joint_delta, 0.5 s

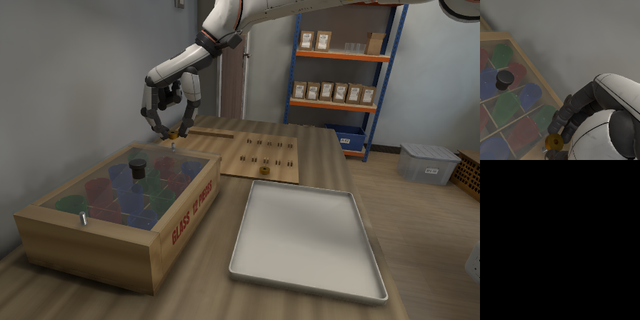R joints 35 47 55 15 64 -75, 762 -350 151, 0 1 -100, 99 17 0, 19, tips 20 47 176, 34 88 178, 8 87 177, -15 61 79, -31 59 72. Torso joints 475. Base. Camera 632 285 376, -4 -91 -42, -100 2 6

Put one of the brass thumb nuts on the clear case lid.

R501500512510488494485t503515496i498490497m500494498r500501500l501500500 B500500500
